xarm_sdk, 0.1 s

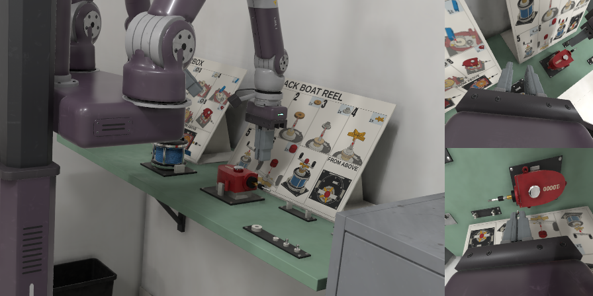R 430 -81 113, 1 0 -100, 0 100 0, 5. L 428 210 217, 54 -46 -71, -65 -76 0, 28. Base. Camera -615 -1272 511, 59 77 -24, 80 -59 8
right.set_servo_cartesian([429.9, -80.7, 112.6, -179.9, 0.7, -179.8])
right.set_gripper_position(49)
left.set_servo_cartesian([427.6, 210.3, 216.6, 179.9, -45.1, -40.2])
left.set_gripper_position(251)
base.move(0.0, 0.0, 0.0)

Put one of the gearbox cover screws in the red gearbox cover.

right.set_servo_cartesian([445.4, -53.7, 103.8, -180.3, 0.7, -180.0])
right.set_gripper_position(0)
left.set_servo_cartesian([427.6, 210.2, 216.6, 179.9, -45.1, -40.2])
base.move(-0.1, 0.0, 0.0)
